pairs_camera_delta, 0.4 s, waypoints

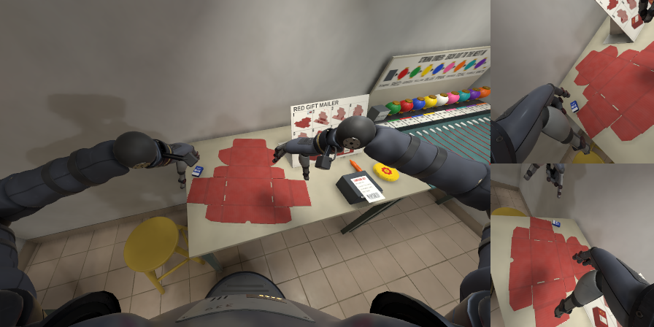R 150 14 544, 0 64 77, -76 -50 41, 96, tips 15 -12 123, 21 106 124, 4 106 125, -13 107 122, -28 104 102. L -180 22 539, 0 64 77, -21 75 -63, 72, tips 15 12 123, 15 -105 124, 6 -43 75, -10 -40 67, -22 -39 60. Base. Head 0 50. Camera 1442, 0 -64 -77

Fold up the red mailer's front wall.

R: grip=-24 thumb thumb_x=+0 thumb_y=+0 thumb_z=+0 index index_x=-6 index_y=+0 index_z=+0 middle middle_x=+2 middle_y=-62 middle_z=-48 ring ring_x=+2 ring_y=-67 ring_z=-51 little little_x=+7 little_y=-66 little_z=-30 | L: position x=+0 y=+0 z=+0 grip=-1 thumb thumb_x=+0 thumb_y=+0 thumb_z=+0 index index_x=+0 index_y=+0 index_z=+1 middle middle_x=+0 middle_y=+0 middle_z=+0 ring ring_x=+0 ring_y=+0 ring_z=+0 little little_x=+0 little_y=+0 little_z=+0 | base forward=+0 left=+0 turn_left=+0.0 | head pan=+0.1 tilt=-0.1
